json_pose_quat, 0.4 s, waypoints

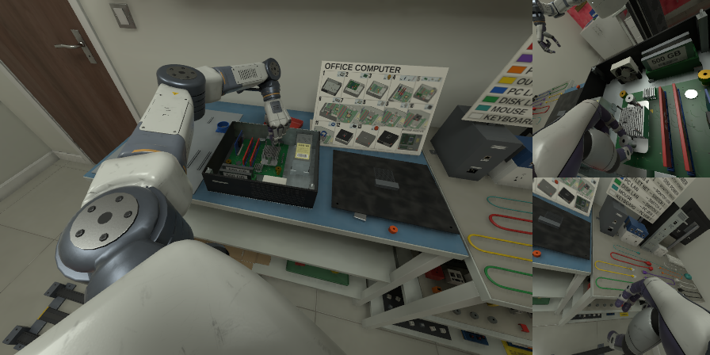R 423 -268 186, 0 0 -100, 100 0 0, 37, tips 15 20 124, 24 73 125, 6 73 125, -10 40 66, -22 39 60. L 537 452 64, 1 -1 -100, 42 91 0, 5, tips 16 -33 124, 15 -61 125, 7 -45 63, -10 -42 56, -22 -41 51. Base. Head 45 48. Camera 106 56 507, 47 48 -74, 71 -70 0
{"right": {"position": [0.423, -0.268, 0.186], "rotation": [0.001, -0.707, -0.707, 0.002], "gripper": 0.037, "thumb": [0.015, 0.020, 0.124], "index": [0.024, 0.073, 0.125], "middle": [0.006, 0.073, 0.125], "ring": [-0.010, 0.040, 0.066], "little": [-0.022, 0.039, 0.060]}, "left": {"position": [0.537, 0.452, 0.064], "rotation": [0.008, 0.215, 0.977, -0.004], "gripper": 0.005, "thumb": [0.016, -0.033, 0.124], "index": [0.015, -0.061, 0.125], "middle": [0.007, -0.045, 0.063], "ring": [-0.010, -0.042, 0.056], "little": [-0.022, -0.041, 0.051]}, "base": [0.000, 0.000, 0.000], "head": [0.789, 0.837]}

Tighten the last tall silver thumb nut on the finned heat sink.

{"right": {"ring": [-0.010, 0.040, 0.065], "little": [-0.021, 0.039, 0.059]}, "left": {"position": [0.537, 0.452, 0.074], "rotation": [0.002, 0.434, 0.901, -0.001], "gripper": 0.006, "thumb": [0.016, -0.031, 0.124], "index": [0.015, -0.063, 0.125], "little": [-0.021, -0.041, 0.051]}, "head": [0.787, 0.837]}
